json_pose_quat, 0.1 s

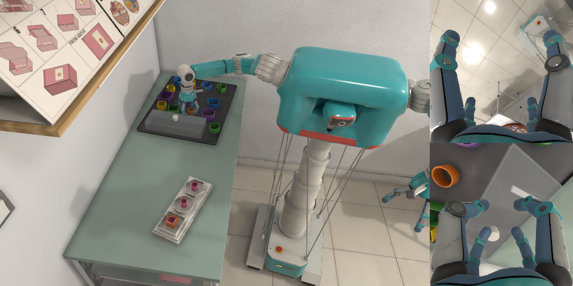R -50 -661 966, 1 1 -100, 99 -15 1, 48, tips 0 -31 123, 31 0 123, 0 31 123, -31 0 123. L 473 213 1223, 0 0 -100, 0 -100 0, 126, tips 0 73 123, 73 0 123, 0 -73 123, -73 0 123. Base. Camera 1098 -183 1929, -69 -20 -69, -29 96 1
{"right": {"position": [-0.050, -0.661, 0.966], "rotation": [0.001, -0.760, -0.650, -0.007], "gripper": 0.048, "thumb": [0.000, -0.031, 0.123], "index": [0.031, 0.000, 0.123], "middle": [0.000, 0.031, 0.123], "ring": [-0.031, 0.000, 0.123]}, "left": {"position": [0.473, 0.213, 1.223], "rotation": [0.000, -1.000, -0.001, 0.001], "gripper": 0.126, "thumb": [0.000, 0.073, 0.123], "index": [0.073, 0.000, 0.123], "middle": [0.000, -0.073, 0.123], "ring": [-0.073, 0.000, 0.123]}, "base": [0.000, 0.000, 0.000]}

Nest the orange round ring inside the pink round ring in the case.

{"right": {"position": [-0.103, -0.674, 0.965], "rotation": [-0.002, -0.760, -0.650, -0.001]}, "left": {"position": [0.474, 0.213, 1.223]}}
